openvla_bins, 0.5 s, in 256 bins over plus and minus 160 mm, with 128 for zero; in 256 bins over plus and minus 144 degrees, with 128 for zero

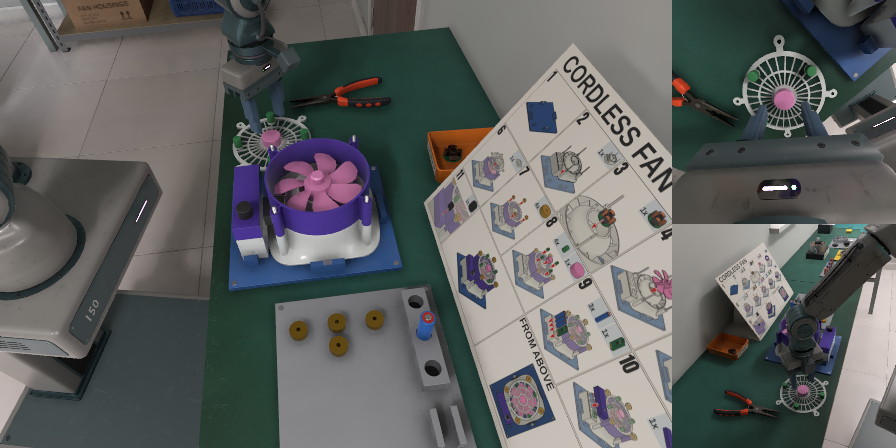R -123 -192 782, 5 62 78, -62 63 -47, 48. Camera 542, -5 -62 -78

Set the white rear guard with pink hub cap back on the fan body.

129 144 149 128 128 128 112
